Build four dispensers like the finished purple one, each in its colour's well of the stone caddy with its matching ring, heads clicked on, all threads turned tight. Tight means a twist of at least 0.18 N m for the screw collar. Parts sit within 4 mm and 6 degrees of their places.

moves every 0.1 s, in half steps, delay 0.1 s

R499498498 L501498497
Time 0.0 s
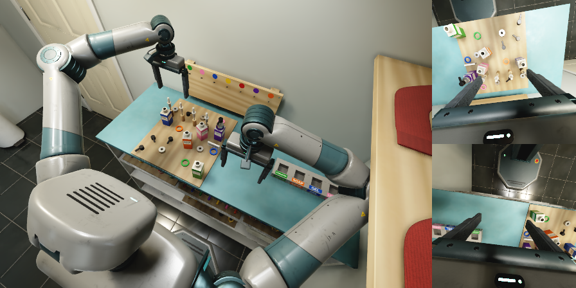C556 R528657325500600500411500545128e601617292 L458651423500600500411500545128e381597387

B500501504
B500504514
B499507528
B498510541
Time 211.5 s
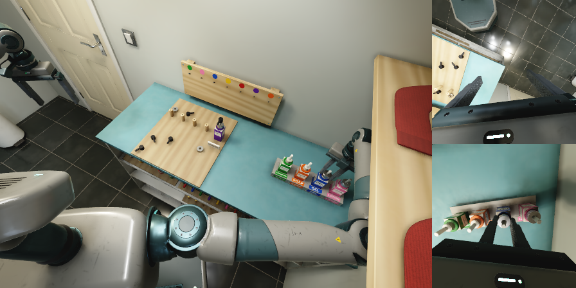C556 R631694341500600500557500418035e594632265 L341651401500600500400500490128e296597330

R500502498500652500500
R500502498500652500500
R498502498500652498500
R498502498500652498500e502504502
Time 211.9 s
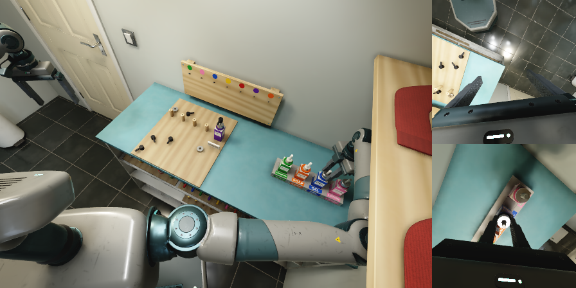C556 R631694341499600500478500403035e594632265 L342651401500600500400500490128e296597330

R498502498500652498500
R500502498500652500500
R500502498500652500500
R498502498500650500500
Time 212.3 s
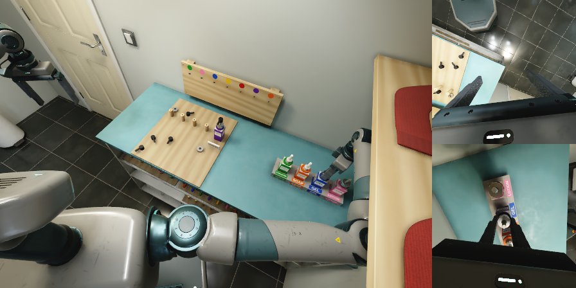C556 R631694341500600500413500451035e594632265 L342651401500600500400500490128e296597330

R498502498500620500500e500504500
R498502496500574500500
hold
hold
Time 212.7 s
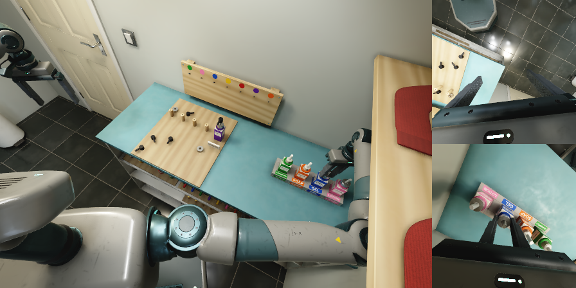C556 R631694341500600500400500509035e594632265 L342651401500600500400500490128e296597330

hold
hold
R500500498500500500511
R500498498500490500500
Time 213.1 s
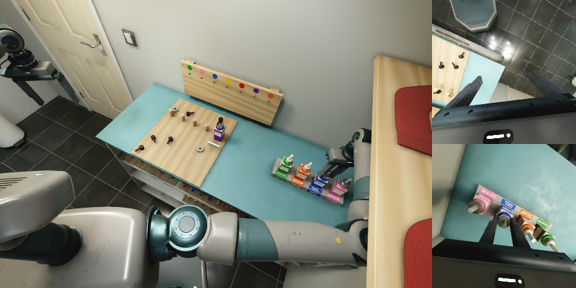C556 R631694341500600500401500512035e594632265 L342651401500600500400500490128e296597330

R500496498500452498500
R498494500500410498500
R496494498500376500500
R496496498500360500500e501502506
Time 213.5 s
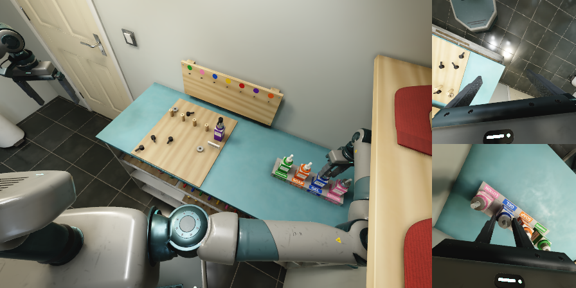C556 R631694341500600500401500483046e594632265 L342651401500600500400500490128e296597330

R498498498500352500500
R500498498500350500500
R498498498500348500500
R498498498500348500500e500504502
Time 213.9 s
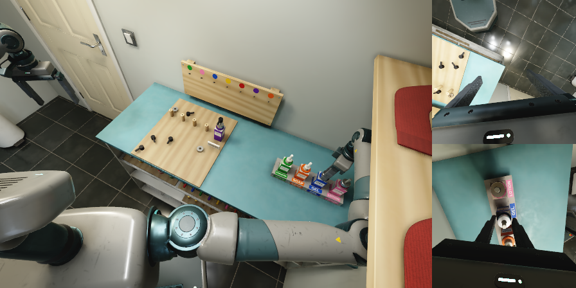C556 R631694341500600500436500423046e594632265 L342651401500600500400500490128e296597330

R498496498500348500500
R498496498500348500500
R498498498500348500500
R498498498502348500500e500500500
